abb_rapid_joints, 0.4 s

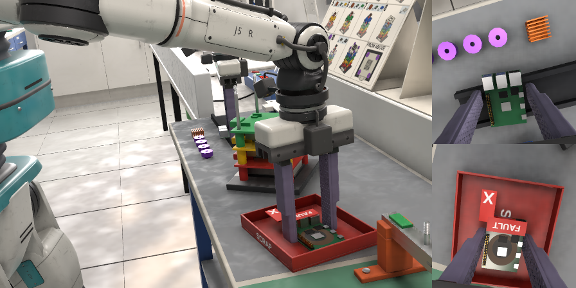R joints 84 25 -106 62 94 -71 102, 578 -199 17, 0 0 -100, 91 42 0, 55. L joints 77 56 -94 97 81 -76 49, 463 303 26, 0 -1 -100, -11 99 -1, 66. Torso joints 381. Base. Camera 510 -901 379, -7 95 -30, 99 4 -11
T_ROB_R: MoveAbsJ [84.3,24.9,-106.0,61.7,94.2,-71.2,102.0], vmax, fine, tool0;
T_ROB_R: g_MoveTo 54.8;
T_ROB_L: MoveAbsJ [76.5,55.8,-93.8,97.0,80.7,-76.0,48.8], vmax, fine, tool0;
T_ROB_L: g_MoveTo 65.7;
Set_torso [380.5];
Set_base [0.0,0.0,0.0];

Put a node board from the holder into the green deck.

T_ROB_R: MoveAbsJ [84.3,25.0,-106.0,61.8,94.2,-71.2,102.1], vmax, fine, tool0;
T_ROB_R: g_MoveTo 69.8;
T_ROB_L: MoveAbsJ [76.4,56.0,-93.8,97.4,80.2,-75.8,49.3], vmax, fine, tool0;
T_ROB_L: g_MoveTo 45.3;
